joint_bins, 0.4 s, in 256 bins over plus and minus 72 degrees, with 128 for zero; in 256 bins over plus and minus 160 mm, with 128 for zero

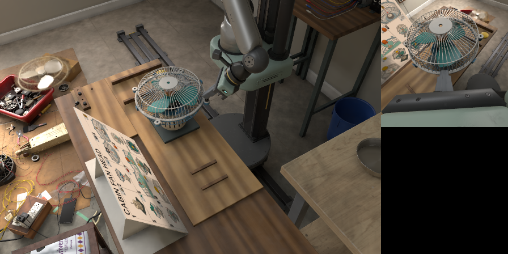R joints -25 29 46 115 -60 78 145, 353 302 1012, 49 -44 -76, -67 -74 -1, 0. Torso joints 530. Base. Camera 745 1023 1797, -27 -60 -76, -89 45 -4

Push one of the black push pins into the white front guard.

128 125 129 127 131 130 124 1 128 128 128 128
